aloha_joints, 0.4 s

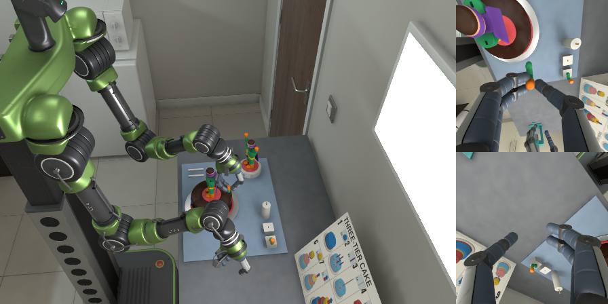R joints 10 3 115 -21 -84 -150, 506 -332 173, 0 1 -100, -72 69 0, 45, tips 0 -32 146, 12 31 146, -12 31 146. L joints -35 17 110 -11 -87 -164, 519 -58 247, 2 -4 -100, 96 -27 3, 6, tips 0 12 146, 12 -12 147, -12 -11 146. Torso joints 779. Base. Camera 435 -959 1370, 6 69 -72, 100 -9 0
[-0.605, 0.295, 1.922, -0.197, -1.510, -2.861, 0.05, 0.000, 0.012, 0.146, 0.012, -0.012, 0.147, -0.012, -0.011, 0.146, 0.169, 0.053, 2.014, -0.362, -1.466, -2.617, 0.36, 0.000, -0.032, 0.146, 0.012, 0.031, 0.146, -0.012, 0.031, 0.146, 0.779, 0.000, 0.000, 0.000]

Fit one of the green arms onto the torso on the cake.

[-0.626, 0.213, 2.140, -0.202, -1.646, -2.872, 0.00, 0.000, 0.008, 0.145, 0.012, -0.009, 0.146, -0.012, -0.008, 0.146, 0.168, 0.054, 2.011, -0.363, -1.465, -2.617, 0.36, 0.000, -0.032, 0.146, 0.012, 0.031, 0.146, -0.012, 0.031, 0.146, 0.779, 0.000, 0.000, 0.000]
